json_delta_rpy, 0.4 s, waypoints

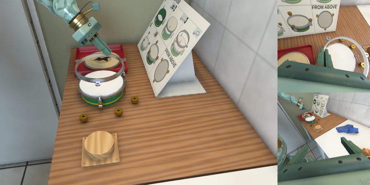R 361 -187 276, 35 81 -47, 94 -34 11, 110. L 443 576 129, 67 -12 -74, -22 -97 -4, 3. Base. Camera 570 -142 504, -1 79 -62, 100 2 0

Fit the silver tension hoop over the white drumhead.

{"right": {"position": {"x": -0.1, "y": -0.1, "z": 0.1}}, "left": {"position": {"x": -1.0, "y": -2.8, "z": -12.5}, "rotation": {"roll": -0.7, "pitch": -0.1, "yaw": 0.5}, "grip": 0.00}}
